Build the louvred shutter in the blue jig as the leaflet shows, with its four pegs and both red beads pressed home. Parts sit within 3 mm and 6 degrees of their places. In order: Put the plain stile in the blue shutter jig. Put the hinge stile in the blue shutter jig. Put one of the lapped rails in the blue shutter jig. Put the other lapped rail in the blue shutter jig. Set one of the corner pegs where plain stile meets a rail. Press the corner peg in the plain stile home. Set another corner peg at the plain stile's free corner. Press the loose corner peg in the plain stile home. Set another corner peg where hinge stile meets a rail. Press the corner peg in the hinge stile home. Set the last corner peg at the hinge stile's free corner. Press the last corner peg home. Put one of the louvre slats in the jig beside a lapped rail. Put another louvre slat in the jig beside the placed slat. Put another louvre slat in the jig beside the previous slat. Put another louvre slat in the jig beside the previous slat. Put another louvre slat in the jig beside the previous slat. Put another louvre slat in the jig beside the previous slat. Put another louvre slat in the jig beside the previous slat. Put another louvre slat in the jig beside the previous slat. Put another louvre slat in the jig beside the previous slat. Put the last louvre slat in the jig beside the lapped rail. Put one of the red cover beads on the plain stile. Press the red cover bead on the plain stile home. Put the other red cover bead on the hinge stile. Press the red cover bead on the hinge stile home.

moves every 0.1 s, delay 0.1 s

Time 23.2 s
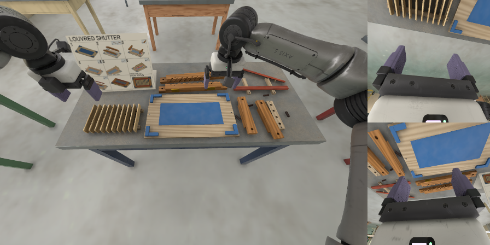C560 R533584338500600500400500499094e596546288 L417577319500600500600500501094e366543256 E499561

hold
B501500504
B505500515
B510500530
B515500544
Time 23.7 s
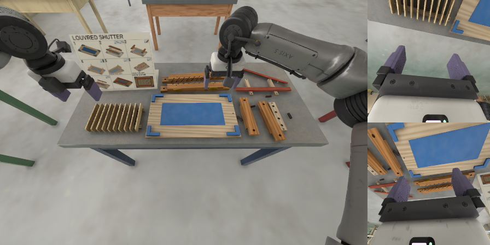C560 R533584338500600500400500499094e597546286 L417577319500600500600500501094e367543257 E499561

B519499556
B522498566
B524497573
B526496576
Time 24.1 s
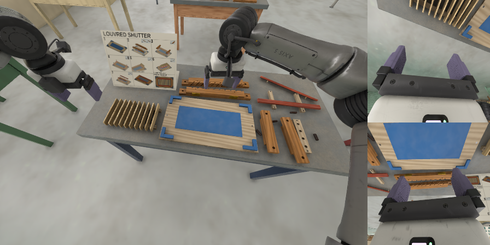C560 R533584338500600500400500499094e599546284 L417577319500600500600500501094e367543258 E499561

B525495575
B523493571
B520493565
B517493555
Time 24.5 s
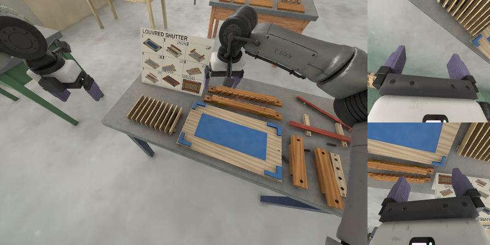C560 R533584338500600500400500499094e598546284 L417577319500600500600500501094e367543258 E499561

B513494543
B509496529
B504498514
hold
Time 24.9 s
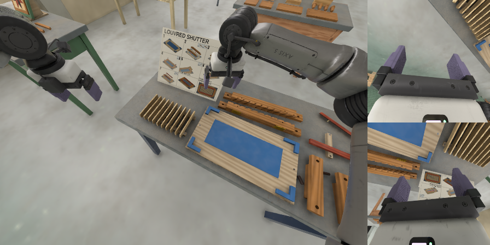C560 R533584338500600500400500499094e597546287 L417577319500600500600500501094e366543256 E499561

hold
hold
hold
hold
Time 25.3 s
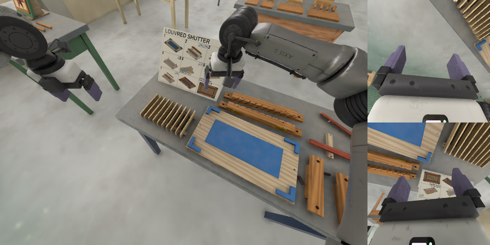C560 R533584338500600500400500499094e596546288 L417577319500600500600500501094e366543256 E499561

hold
R506504501500501500472
R513508504500502500500
R525516507500507500500
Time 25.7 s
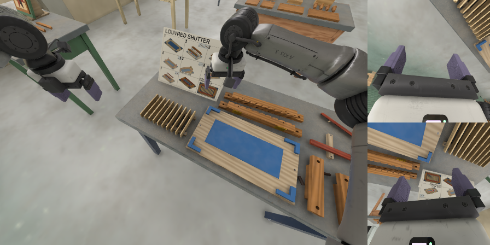C560 R534585339500600500400500500094e597547287 L417577319500600500600500501094e366543256 E499561

R534522510500513500500
R541525511500522500500
R543525512500530500500
R543526512500534500500
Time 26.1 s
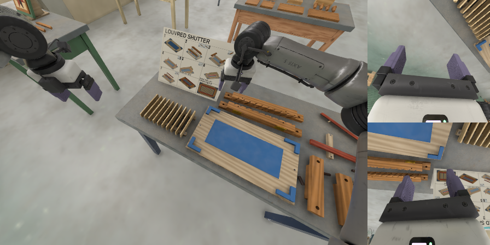C560 R549594343500600500403500524068e604551285 L417577319500600500600500501094e366543256 E499561

R542525512500534500500
R542524512500534500500
R542524512500534500500e513508492
R542524511500535500500
